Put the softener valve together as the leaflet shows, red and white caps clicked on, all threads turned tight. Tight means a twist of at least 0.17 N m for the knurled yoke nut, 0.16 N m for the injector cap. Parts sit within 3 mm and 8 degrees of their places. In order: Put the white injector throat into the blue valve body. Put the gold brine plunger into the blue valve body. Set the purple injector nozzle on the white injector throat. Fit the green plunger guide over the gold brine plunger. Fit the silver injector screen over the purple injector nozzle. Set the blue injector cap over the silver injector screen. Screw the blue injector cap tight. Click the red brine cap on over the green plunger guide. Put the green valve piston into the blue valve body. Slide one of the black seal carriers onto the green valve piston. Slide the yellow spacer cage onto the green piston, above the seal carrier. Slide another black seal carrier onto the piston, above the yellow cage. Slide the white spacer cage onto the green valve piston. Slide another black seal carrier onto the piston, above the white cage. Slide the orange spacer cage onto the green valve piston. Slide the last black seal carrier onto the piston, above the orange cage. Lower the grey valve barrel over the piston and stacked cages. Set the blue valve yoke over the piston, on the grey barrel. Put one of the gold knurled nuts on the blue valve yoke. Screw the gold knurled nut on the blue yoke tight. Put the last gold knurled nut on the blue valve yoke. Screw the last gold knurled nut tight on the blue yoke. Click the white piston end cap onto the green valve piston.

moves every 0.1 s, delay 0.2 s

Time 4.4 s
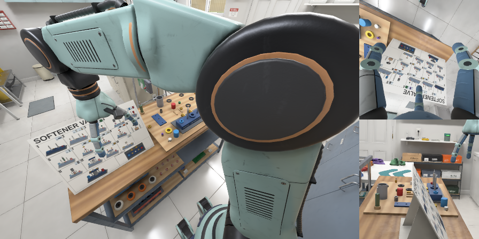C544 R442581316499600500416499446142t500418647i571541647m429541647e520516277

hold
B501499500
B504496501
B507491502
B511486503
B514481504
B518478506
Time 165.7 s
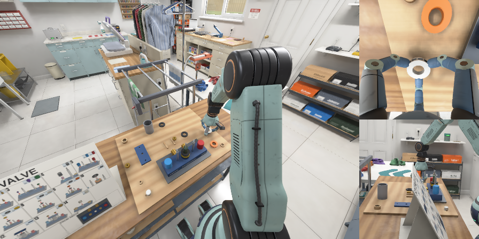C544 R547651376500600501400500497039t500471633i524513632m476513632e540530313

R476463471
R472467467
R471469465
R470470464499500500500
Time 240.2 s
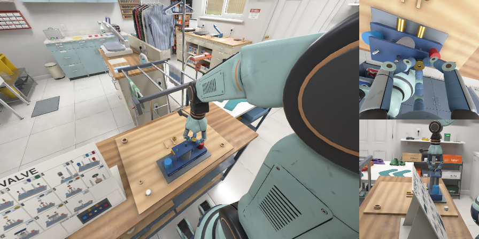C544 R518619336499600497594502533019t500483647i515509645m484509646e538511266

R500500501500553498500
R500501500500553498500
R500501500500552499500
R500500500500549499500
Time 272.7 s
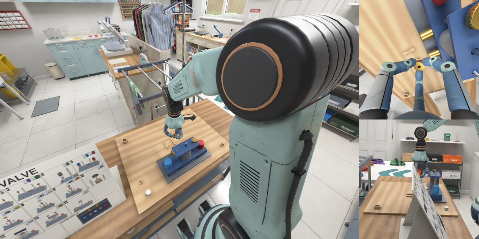C544 R495625347499600500466500406019t500484646i515507646m483510645e529517285

R505464463499466500500
R505469466499466500500
R504489472499475500500
R503509479499484500500
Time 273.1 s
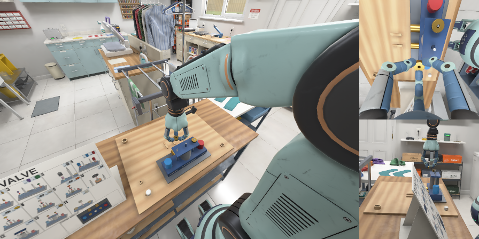C544 R498609331499600500515500401019t500484646i514507646m483510645e539511266

R501519488
R500518496500498500500t500512494i486491492m511493495
R500511500t500510495i488492493m509494496
R500504500i489492493m508495496
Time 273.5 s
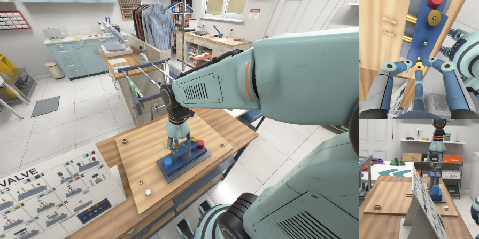C544 R499611324499600499535500406019t500484646i514507646m483510645e544510260

hold
hold
hold
R499502501
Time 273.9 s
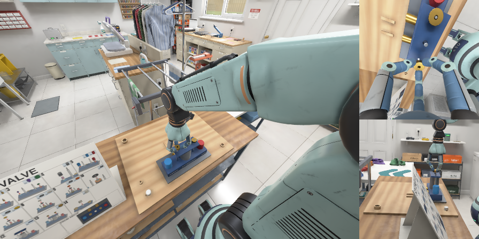C544 R499614323499600500535500406019t500484646i514508646m482510646e543510261

R499504501
R499505500
R499505500
R500505500
R500505500
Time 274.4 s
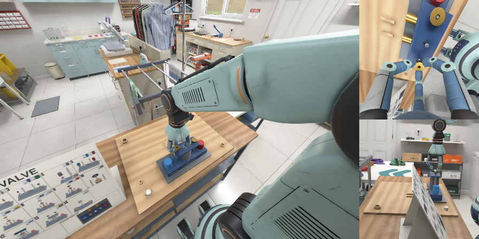C544 R498616324499600499535500406019t500484646i514508646m482510646e542511262

R500505500
R500505500
hold
R500501500i488490493m508493496
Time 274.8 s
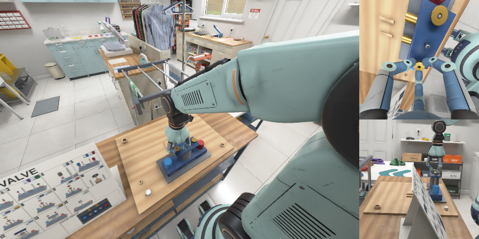C544 R498618324499600500535500406019t500484646i514508646m482510646e542511263

R500500500t501512494i485488491m511492494
hold
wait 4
R499500500500523500500t501509496i490492494m505495498
R499500500500547500500t501508496i491493495m504496498
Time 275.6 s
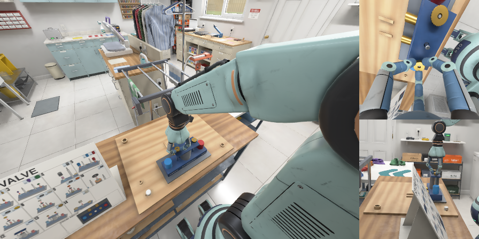C544 R498619324499600500535500406019t500484646i515507646m482509645e541511263

R500500500500556499500t501509496i490493494m504495498
R499501501500555499500t501510495i488492493m505494497
R499501501500555500500t501511495i487491493m507493497
R499500501500556500500t501511495i486491492
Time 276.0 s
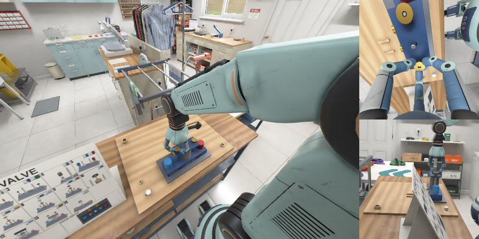C544 R498619324500600500471499404019t500484646i516507646m482510645e541511263

R499500501500556500500t501510495i486492492m506493497
R499500501500556500500t501510495
R499500502500556500500t501510495m505493497
R499501502500556500500
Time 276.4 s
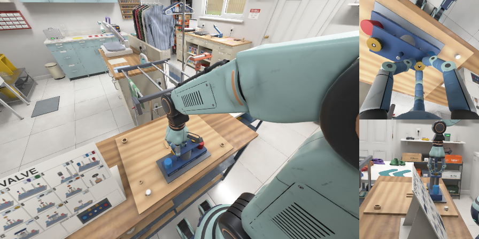C544 R498619323499600500410499457019t500484646i516507646m483510645e541511263

R499500502500556499500
R500500502500556499500t501510495i486494493m504493498
R500501503500556500500t501511495i485494493
R500500503500555500500t501511495
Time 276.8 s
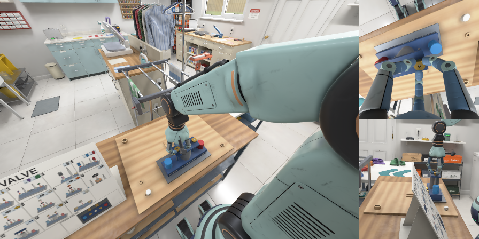C544 R498619323500600500404500528019t500483646i516506646m483509645e542511263

R500500503500556500500t501511495
R501501502500557500500t501511494i485494492
R501501502500556500500t501512494m504495497
R501501502500555499500t501512495i486494493
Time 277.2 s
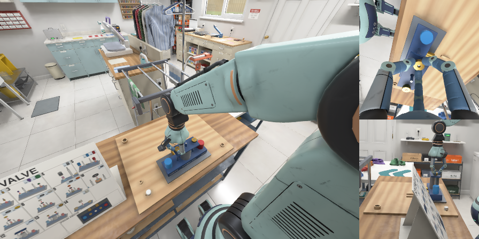C544 R498619323499600499467501594019t500482646i516506646m483508645e542511264

R502500502500556499500t501512495
R502500502500556500500t501512495
R502501501500556500500t501512494m505496498
R502501501500555499500t501512494
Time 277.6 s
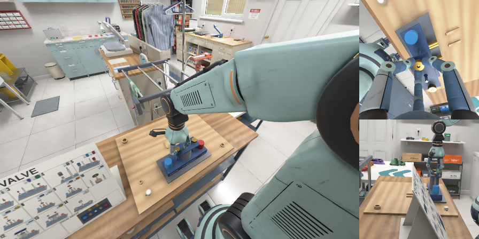C544 R498619324499600499548501588020t500482646i515506645m482507645e542511264

R502500501500555499500
R502500500500556499500
R501501500500556499500
R501501500500556499500
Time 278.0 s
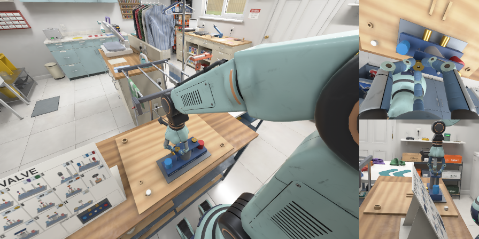C544 R498619324499600499597501523019t500483646i514507645m481507646e541511264

R501500499501556500500t501512494i489492493m507497497
R501500499501551500500
R500501500500532500500
Rt501511495
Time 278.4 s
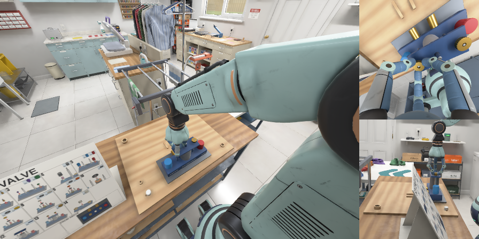C544 R498619324499600500583501444019t500483646i514507645m481508646e541511263

R500500500500502499500t501510496i490493495m504497499
Rt501511495i489492493m506495497
R500500500500500500500t501508497i492494496m502498499
Rt501508497
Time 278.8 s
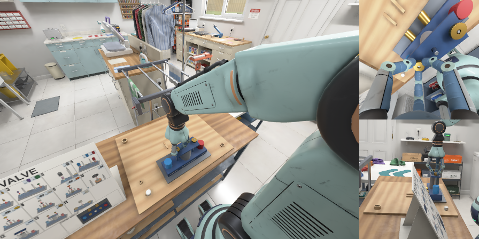C544 R498619324499600500570500429019t500484646i514507645m481509646e541511263

Rt501506497i494495496
R500501499t500502499i498498499m501499500
R499500498t500499500i501500500m499500500
Rt500497500i502501500m497501500
R500500498500497500500
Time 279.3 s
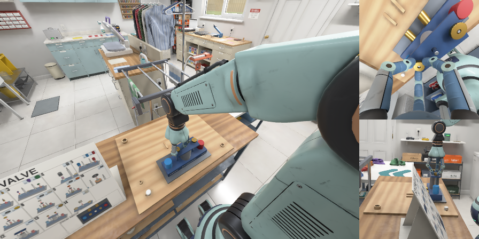C544 R498619324499600500570500429021t500483646i515508646m481509646e541511263

R500500498500479500500m501500500
R500500499500459500500
R500500500500449500500
R500500500500447500500t500501499i500500499
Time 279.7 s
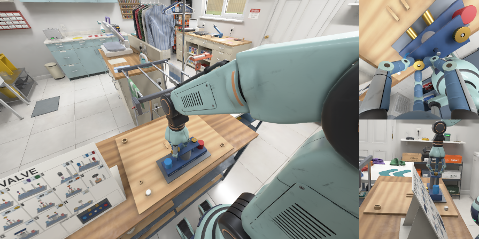C544 R498619323500600500584500446026t500480646i517509646m479510646e542511263

R499500500500448500500
R500500500500448500500
R500500500500448500500
R500500500500447501500i499499500
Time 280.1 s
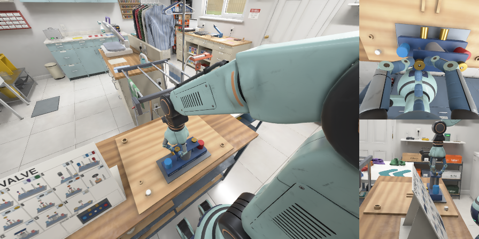C544 R498619323500600500599500512025t500480646i518510646m481509646e542511263

R500500500500447501500
R500500500500448500500
R500500500500447500500
R500500500500448500500
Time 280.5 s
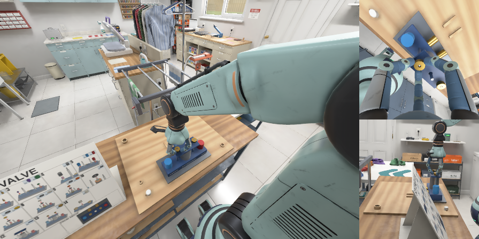C544 R498619323499600500553500585025t500480645i518510646m481509646e542511263

R500500500500448500500
R500500500500448500500
R500500500500448500500
R500500500500448500500
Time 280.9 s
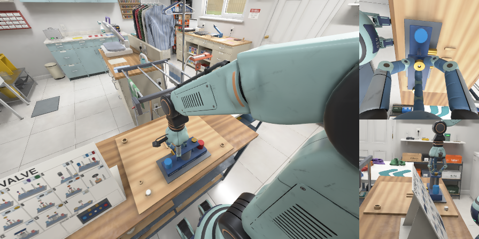C544 R498619323499600500487500599025t500480645i517509646m481509646e542511263

R500500500500447499500
R500500500500447499500
R500500500500448500500t500499500i501501500
R500500500500447500500
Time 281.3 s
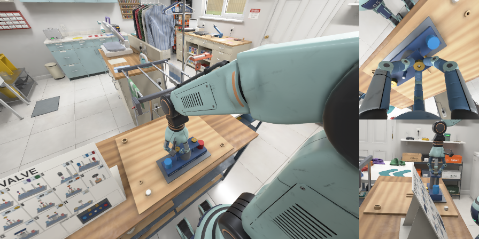C544 R498619323500600500415500553024t500480645i517509646m481509646e542511263

R500500500500447500500
R500500500500448500500t500498501i501501501m500501501
R500500501500447500500
R500500500500447500500i501501501
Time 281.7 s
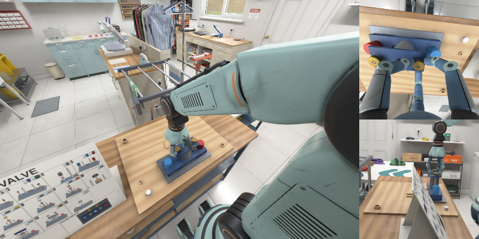C544 R498619323499600500403500477026t500479645i518510646m481509646e542511263

R500500500500447500500i501501500m500501500
R500500500500448500500
R500500500500447500500t500499500
R500500500500448500500i499500500m501500500
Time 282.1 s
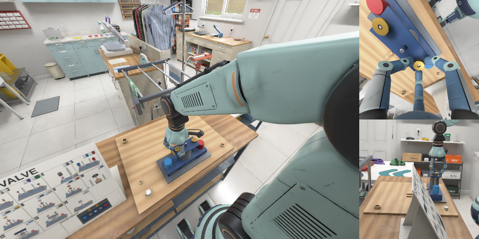C544 R498619323499600500448500414028t500478646i519511647m481510647e542511263

R500500500500448500500t500503499i495497498m506497498
R500500500500450500500t500504500i496498500m504498500
R500500500500469500500m504498500
R500500500500489500500t500503501i502501501m499501501
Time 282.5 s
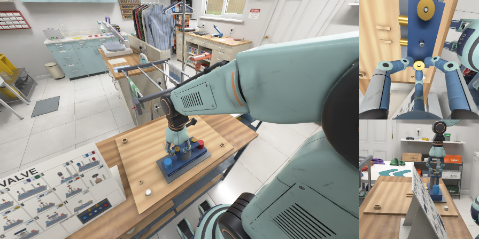C544 R498619323499600500514500401027t500478646i518511646m482510646e542511263

Rt500501500i498498499m503499499
Rt500505498i492495496m508496496
Rt500509495i487492493m514493492
Rt500509495
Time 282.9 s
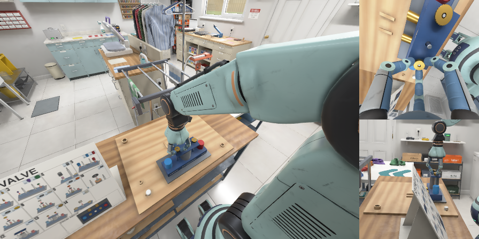C544 R498619323500600500541500409022t500481647i517510646m484509647e542511263

R500500500500503500500m513493493
R500499500500521500500
R500499500500542500500m512493494
R500499500500551500500i488495494
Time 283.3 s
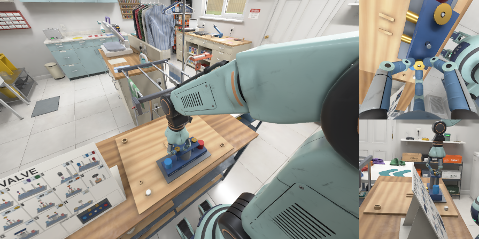C544 R498619323500600500536500407019t500482645i516509646m485508646e542511263

R501499500500553500500
R501500500500553500500
R500500500500552500500
R500499500500552499500
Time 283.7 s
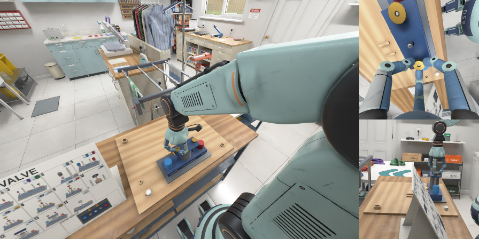C544 R498619323499600500462500407019t500482645i516509645m485509646e542511263

R501499500500552499500
R501500499500552500500
R501500499500553500500
R500499499500553500500i489495495m512492493
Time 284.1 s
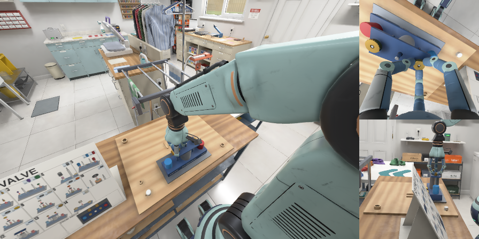C544 R498619323500600500408500461019t500482645i515509645m485509646e542511263

R500499499500553500500
R500500499500553500500
R500500499500553500500
R500499499500552500500
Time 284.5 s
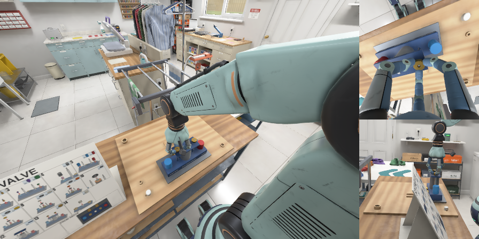C544 R498619323500600500408500538019t500482645i515509645m485508646e542511263

R500499499500552500500
R500500499500553500500
R500500499500553500500
R500500499500553500500
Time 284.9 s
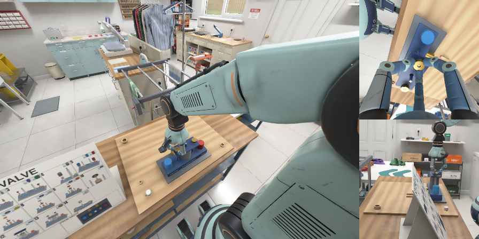C544 R498619323500600500453500588019t500482645i515509646m485508646e542511263

R499500499500552500500i488496495m511491493
R499500499500553500500
R500499500500553500500
R500500500500552500500
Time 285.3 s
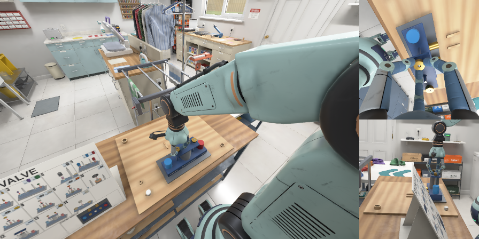C544 R498619323500600500539500592019t500482645i515510646m485508646e541511263

R499500500500552500500
R500499500501552500500
R500500500501553500500
R499500499500553500500
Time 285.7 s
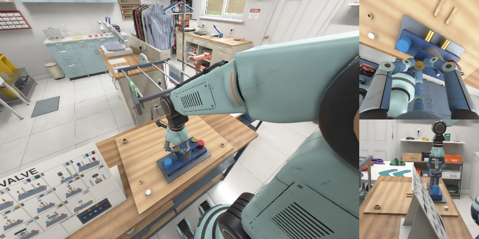C544 R498619323500600500593500538019t500482645i515510646m485508646e541511263

R500500500500553500500
R500500500500553500500
R500500500500549500500i490494495m513492493
R500500500500531500500
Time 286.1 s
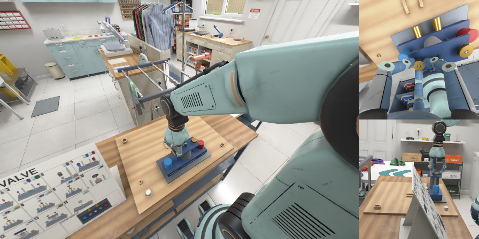C544 R498619323500600500592500461019t500482645i515510646m485508646e542511263

hold
hold
R500500500500500500500
hold
